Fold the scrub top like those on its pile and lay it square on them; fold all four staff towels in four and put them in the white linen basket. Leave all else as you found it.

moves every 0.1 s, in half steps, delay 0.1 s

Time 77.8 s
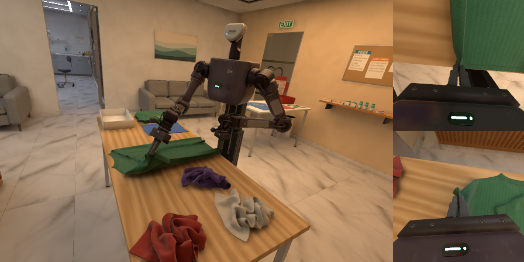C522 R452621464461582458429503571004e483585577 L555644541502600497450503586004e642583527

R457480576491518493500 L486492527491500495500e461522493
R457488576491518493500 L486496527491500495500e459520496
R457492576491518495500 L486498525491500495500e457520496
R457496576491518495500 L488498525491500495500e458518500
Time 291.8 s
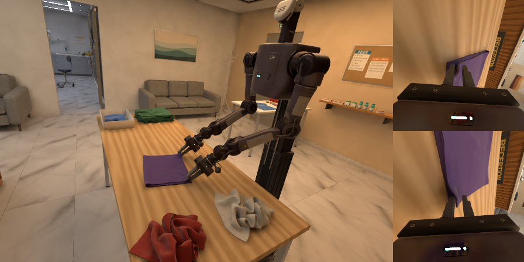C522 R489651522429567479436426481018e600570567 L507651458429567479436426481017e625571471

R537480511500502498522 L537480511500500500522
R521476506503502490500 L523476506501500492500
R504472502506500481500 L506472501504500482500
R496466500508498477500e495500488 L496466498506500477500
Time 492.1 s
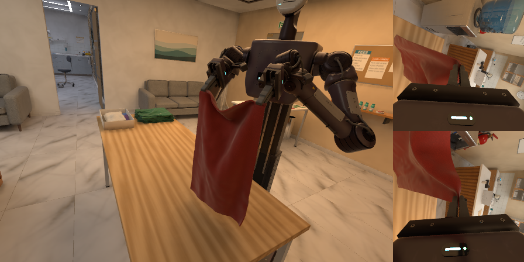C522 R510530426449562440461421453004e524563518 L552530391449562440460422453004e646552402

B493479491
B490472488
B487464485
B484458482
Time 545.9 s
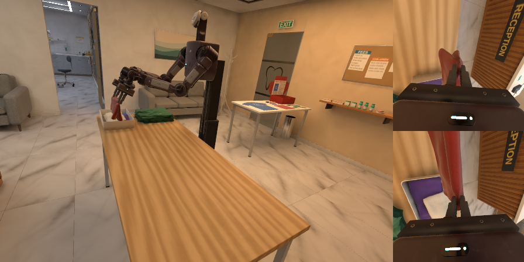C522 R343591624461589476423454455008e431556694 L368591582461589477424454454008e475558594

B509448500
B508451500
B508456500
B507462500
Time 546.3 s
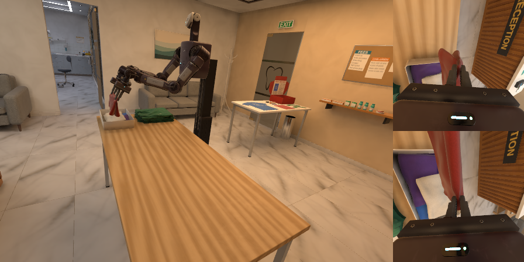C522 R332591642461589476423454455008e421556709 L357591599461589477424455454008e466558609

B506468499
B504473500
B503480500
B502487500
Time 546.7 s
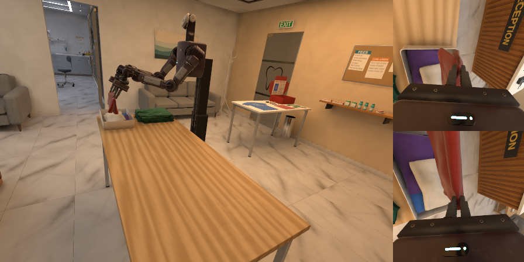C522 R323591656461589476423454455008e413556723 L348591613461589477424455454008e457558623

B501494500
hold
hold
hold
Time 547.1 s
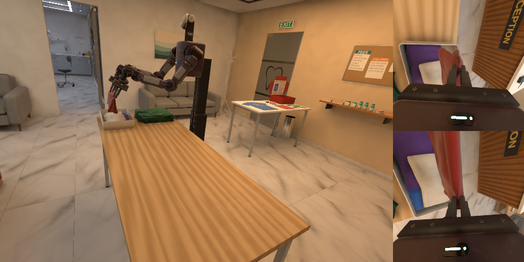C522 R322591658461589476423454455008e412556724 L348591615461589477424454454008e456558625

hold
hold
L502498502
hold
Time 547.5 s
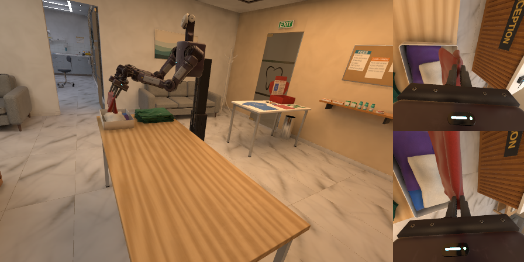C522 R322591657461589477423454455008e412556724 L348591615461589477424454454008e456558625

hold
hold
hold
hold
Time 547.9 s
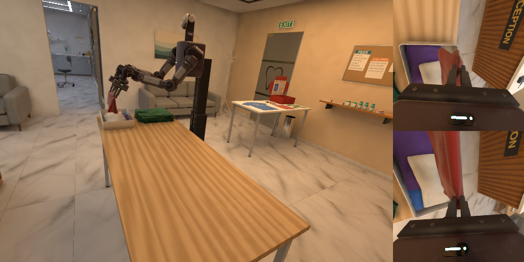C522 R322591658461589477423454455008e412556725 L348591615461589477424454454008e456558625

hold
R469500493493500513500 L467500493493500513500
R436502484486500523500 L434502486486500523500
R426506482485500529500 L426504482484500527500
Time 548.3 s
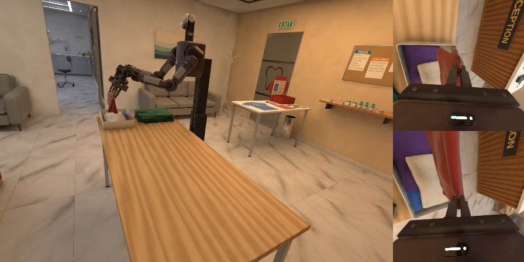C522 R320591657458587475425451456008e410555726 L345592614458587475425451455008e455557626

R434508482483500530500 L432506478483502530500
R444508477484500526500 L444508475484502527500
R453508472488500523500 L453508472488500523500
R459512473490502521500 L461512471488500521500
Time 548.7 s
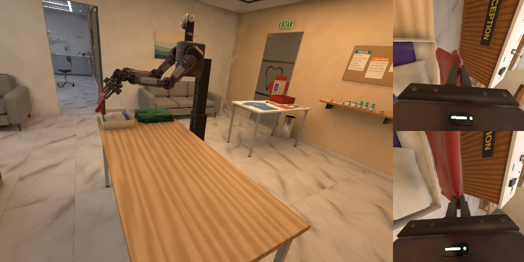C522 R303594651442573465437432463008e404550728 L328594609441573465437432463008e449553629

R464512477490502519500 L466514475490500519500
R479506488493500513500 L481508486493500513500
R496500496497500506500 L496500496
hold
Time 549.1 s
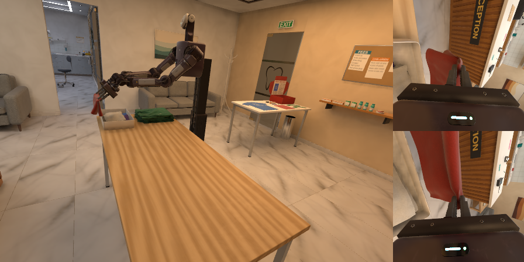C522 R296597647435565462444424467008e403548725 L321597605434565461444424467008e447551629

hold
hold
hold
R502498500498500502500 L504498496
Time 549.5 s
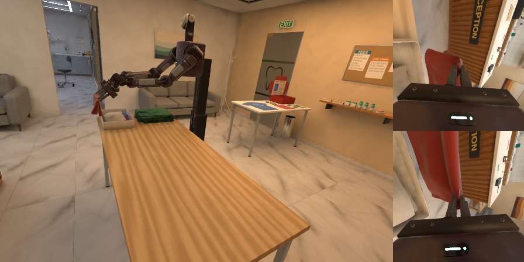C522 R297597648434565462444424467007e403548725 L322597605434565461444424467008e447551629

hold
L506496497498502502500
hold
hold
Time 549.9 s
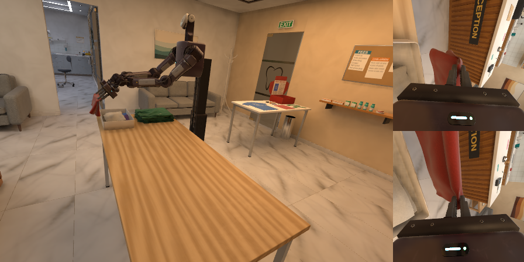C522 R296597648434564461445423468007e403549726 L322597604434564462444423468008e447551628

hold
hold
hold
hold
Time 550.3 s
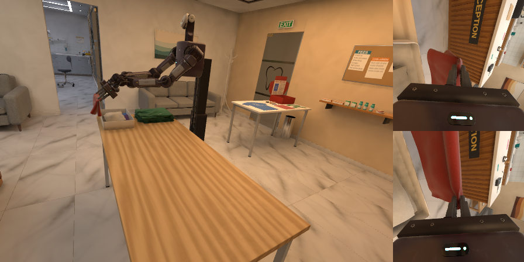C522 R296597648434564461445423468008e403549726 L322597604434564462444423468008e448551628

hold
hold
R504500500 L504500500
R504510500e497508488 L504510500e491506495
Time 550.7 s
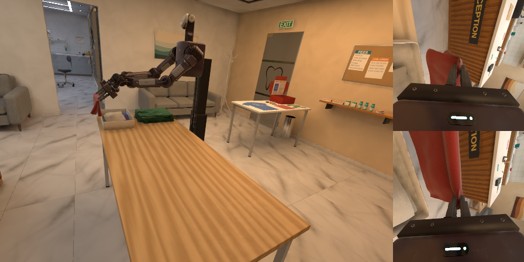C522 R296597648434564461445423468008e403549726 L322597604434564462444423468008e448551628

R504526500e497526490 L504526500e491522495
R504542500e497534490 L504542498e492532499
R502546500e495534488 L502548498e490532501
R502542500e495534490 L504542500e490532501
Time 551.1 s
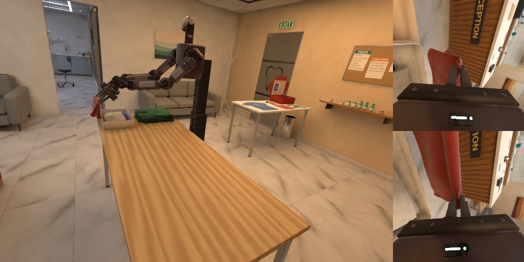C522 R297603648434564461444423468007e404554725 L322603604434564462444423468008e447556628

R504536502e495534492 L504534500e492532501
R504532502e495532492 L506532499e492532499
R504530502e495532492 L504530500e492532499
R504520500e495534494 L504522500e494532499
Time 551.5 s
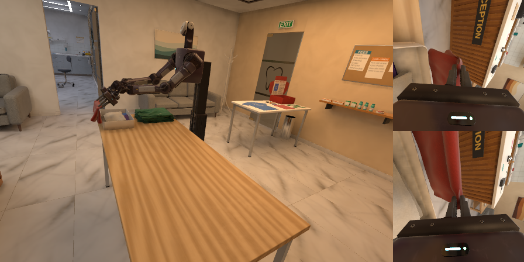C522 R296613648434564461445423468008e403564725 L322613604434564462444423468008e447567628

Re495518494 Le492516499
hold
R504496502
hold
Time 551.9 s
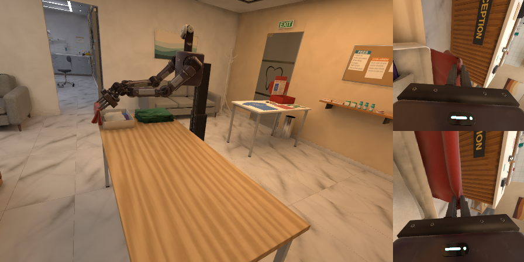C522 R296615647434564461445423468007e404567725 L322615604434564462444423468008e447570628

hold
hold
hold
hold
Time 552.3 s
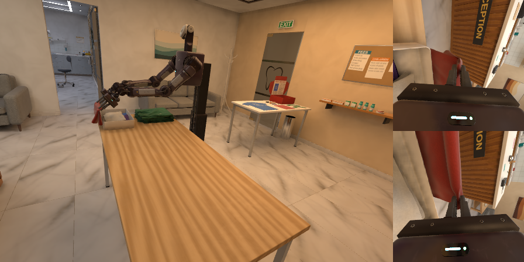C522 R297616648434564461445423468008e404567725 L322615604434564462444423468008e447570628

hold
hold
hold
hold
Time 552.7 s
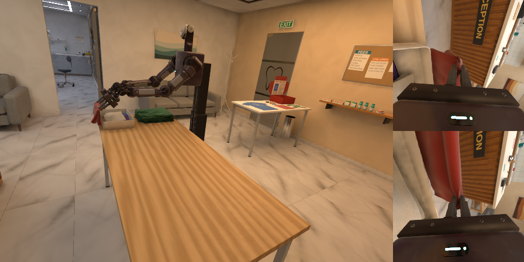C522 R297615648434564461445423468007e404567725 L322615604434564462444423468008e447570628

hold
hold
hold
hold
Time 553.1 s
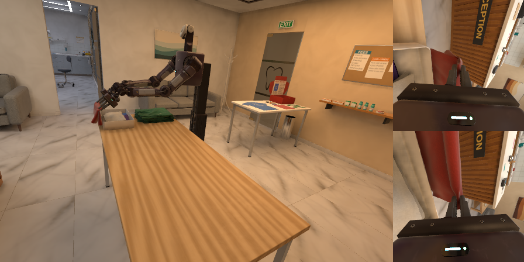C522 R297616648434564461445423468007e404567725 L322615604434564462444423468008e447570628

hold
hold
hold
hold
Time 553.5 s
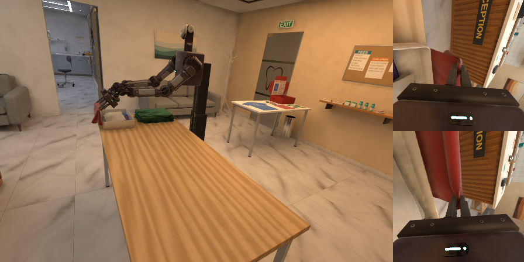C522 R297616648434564461445423468007e404567725 L322615604434564462444423468008e447570628

hold
hold
hold
hold
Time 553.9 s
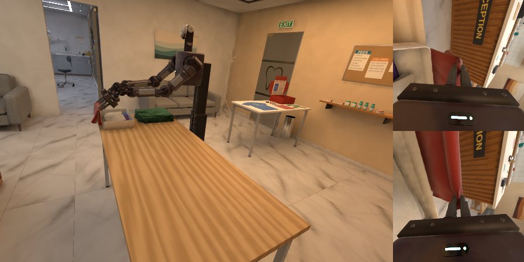C522 R297616648434564461445423468007e404567725 L322615604434564462444423468008e447570628

hold
R519500510502500498500 L521500508502500498500
R536502519504500496500 L538504517503500494500
R544504522503500494500 L544506522503498494500
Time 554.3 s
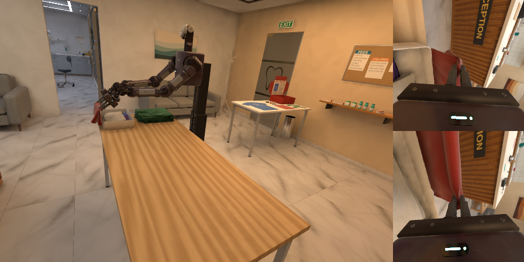C522 R299616649435566462443425467008e405570728 L324616606435566463443425467008e450572628

R544506522503500494500 L544506522503498494500
R542510522505500493500 L544510522503500494500
R542512520505500491500 L542514520505500491500
R542514522505500491500 L542516522505500491500e516512501
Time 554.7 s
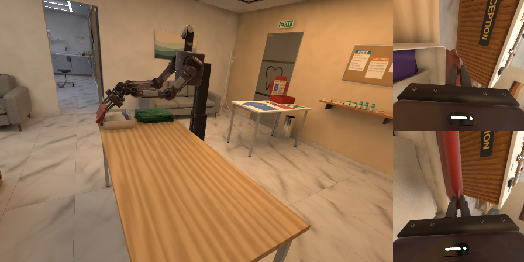C522 R308618654439570464439429464007e410574734 L333618611439570464439429465008e456577630

R542514524505500491500 L544516522505500491500e518514498
R544516524505500490500 L544520522505500490500
R544518524507500489500 L544522524505500490500
R544522524507500489500 L544526524507500489500
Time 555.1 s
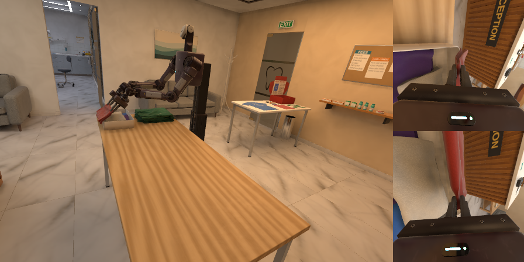C522 R317622659444576467435434462007e415577739 L342622616443576467435435462008e462581630

R544524524505500490500 L544530522507500489500
R542528524505500491500 L542534522505498490500
R542530522505500491500 L542538524505500490500
R540532521505502491500 L540542523505500491500
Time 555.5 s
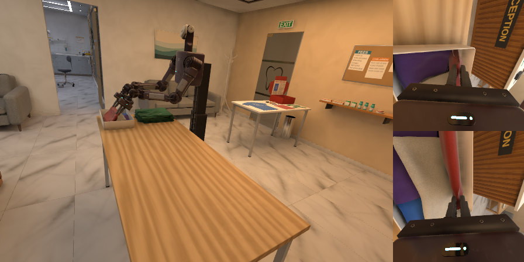C522 R326628664449580470431440459007e420580743 L351630621449581470430441459008e467583632

R536532521505500491500 L538542519505500491500
R529530515505500491500 L531540515505500491500
R523528512505500491500 L523536512505500491500e504502502
R519526508505500491500 L519532508505500491500e501502492
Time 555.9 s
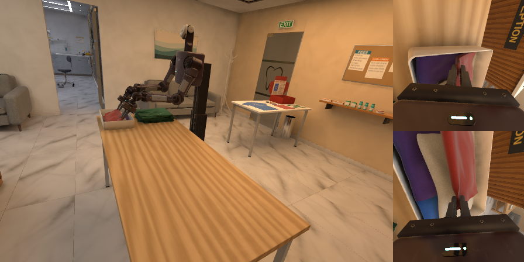C522 R333635668453584473427446458007e423581745 L358639625454585473427447457008e471585634

R517522507505500491500 L514526505503500494500e499500490
R512512503 L510516501e497498494
R506504501 L506504499502500498500
hold
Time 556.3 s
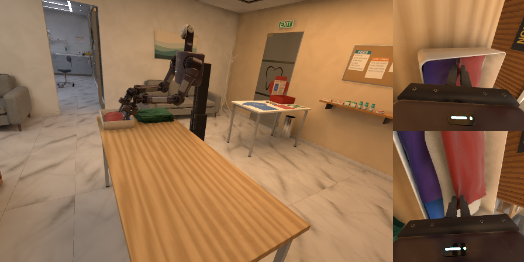C522 R335639669457586475425450457007e423582745 L360644626457586475425450456008e471585632

hold
hold
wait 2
L502500500
hold
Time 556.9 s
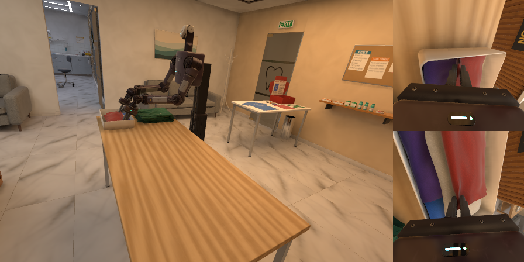C522 R335639669457586475425450457007e423582745 L360644626457587475425450456008e471585633

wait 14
R504498500502500498515 L504498500500500498514
R504498502502500500500 L504498500500500500500
R504498502 L504498500
L506498501
